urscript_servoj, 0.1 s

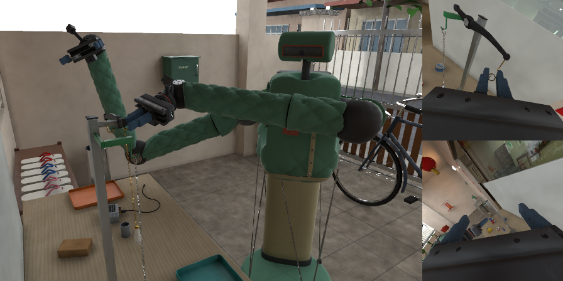R joints 27 61 49 106 -86 86 13, 518 -747 599, 92 38 -9, 32 -86 -40, 110. L joints 101 -11 -84 89 -155 80 97, 714 -483 434, 89 -38 -24, -33 -92 22, 17. Torso joints 600. Camera 1399 -95 647, -92 -22 -32, -24 97 1
servoj([0.4759, 1.0596, 0.8540, 1.8564, -1.4946, 1.5013, 0.2251]) # right
rq_move(0) # right
servoj([1.7627, -0.1964, -1.4713, 1.5614, -2.7046, 1.3902, 1.6922]) # left
rq_move(216) # left
set_torso([0.600])

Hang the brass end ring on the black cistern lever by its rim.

servoj([0.4753, 1.0587, 0.8551, 1.8570, -1.4948, 1.5019, 0.2247]) # right
servoj([1.7822, -0.1985, -1.4849, 1.5484, -2.6880, 1.3746, 1.7041]) # left
rq_move(232) # left
